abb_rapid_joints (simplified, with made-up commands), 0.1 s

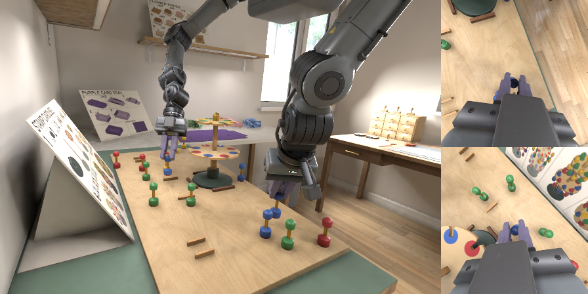R joints 45 30 -101 84 -15 -23 60, 412 -27 113, 28 45 -85, 85 -52 0, 19. L joints 56 55 -121 87 -30 16 -2, 247 295 103, -26 -46 -85, -86 51 -1, 19. Torso joints 774. Base. Camera 631 659 335, -50 -83 -25, -87 50 6
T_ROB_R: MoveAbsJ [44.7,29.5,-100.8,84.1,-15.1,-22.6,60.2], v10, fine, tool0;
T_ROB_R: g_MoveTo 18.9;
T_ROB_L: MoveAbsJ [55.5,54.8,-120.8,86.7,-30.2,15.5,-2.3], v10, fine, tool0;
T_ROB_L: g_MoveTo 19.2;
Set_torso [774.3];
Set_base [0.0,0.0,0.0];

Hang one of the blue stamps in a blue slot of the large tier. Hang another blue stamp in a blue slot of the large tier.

T_ROB_R: MoveAbsJ [42.6,37.3,-102.2,93.2,-10.7,-26.0,58.6], v400, fine, tool0;
T_ROB_R: g_MoveTo 0.4;
T_ROB_L: MoveAbsJ [57.4,52.8,-120.1,88.6,-32.8,14.4,-0.9], v200, fine, tool0;
T_ROB_L: g_MoveTo 0.0;
Set_base [0.0,0.2,0.0];
